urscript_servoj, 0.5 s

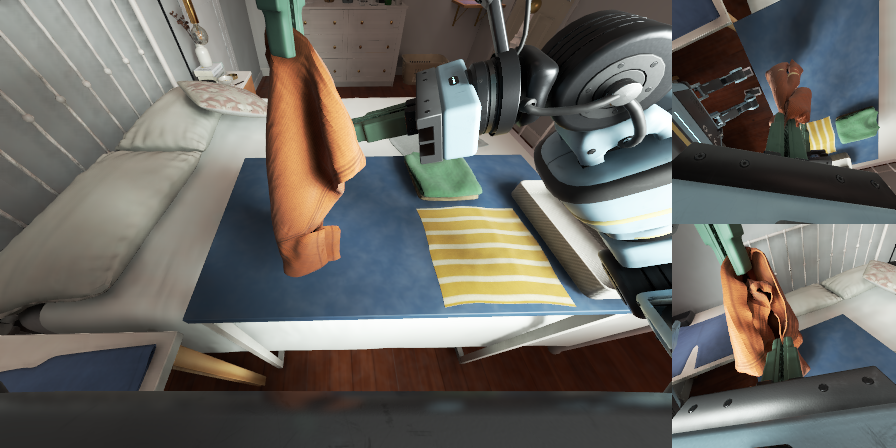R joints 95 35 -38 122 -90 62 -1, 465 -20 1092, 20 91 -35, 98 -21 0, 3. L joints 165 14 -93 78 -49 105 126, 448 41 1183, -1 0 -100, 85 -52 0, 3. Torso joints 338. Base. Head 0 52. Camera 212 0 1232, 62 0 -78, 0 -100 0
servoj([1.6555, 0.6074, -0.6552, 2.1330, -1.5783, 1.0866, -0.0211]) # right
rq_move(249) # right
servoj([2.8763, 0.2451, -1.6319, 1.3570, -0.8632, 1.8312, 2.2064]) # left
rq_move(248) # left
set_torso([0.338])
set_base([0.000, 0.000, 0.0000])
set_head([0.0004, 0.8993])

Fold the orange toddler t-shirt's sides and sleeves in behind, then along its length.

servoj([1.8861, 0.6114, -0.6122, 1.9382, -1.3004, 1.3663, -0.1218]) # right
rq_move(247) # right
servoj([2.8817, 0.1895, -1.5925, 1.2369, -0.8764, 1.9047, 2.1823]) # left
rq_move(246) # left
set_torso([0.337])
